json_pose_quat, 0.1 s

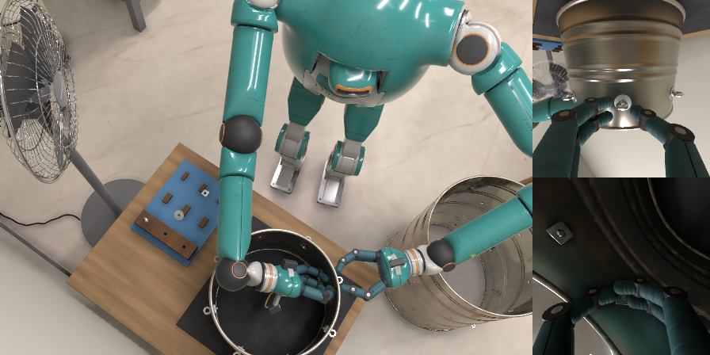R 602 100 130, -22 89 -40, -50 -46 -74, 2, tips 0 -12 131, 12 0 127, -12 15 131. L 576 121 140, 50 -87 -1, 86 50 8, 23, tips 0 21 145, 12 -20 146, -12 -19 147. Base. Camera 821 -29 1253, -35 -7 -93, -30 95 4
{"right": {"position": [0.602, 0.100, 0.130], "rotation": [0.495, -0.821, 0.163, 0.232], "gripper": 0.002, "thumb": [0.000, -0.012, 0.131], "index": [0.012, 0.000, 0.127], "middle": [-0.012, 0.015, 0.131]}, "left": {"position": [0.576, 0.121, 0.140], "rotation": [0.624, 0.380, 0.600, -0.326], "gripper": 0.023, "thumb": [0.000, 0.021, 0.145], "index": [0.012, -0.020, 0.146], "middle": [-0.012, -0.019, 0.147]}, "base": [0.000, 0.000, 0.000]}

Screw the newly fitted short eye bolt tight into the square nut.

{"right": {"position": [0.601, 0.101, 0.130], "gripper": 0.000, "thumb": [0.000, -0.002, 0.124], "index": [0.012, -0.001, 0.126], "middle": [-0.012, 0.003, 0.125]}, "left": {"position": [0.578, 0.123, 0.139], "rotation": [0.533, 0.235, 0.670, -0.460], "index": [0.012, -0.020, 0.147]}}
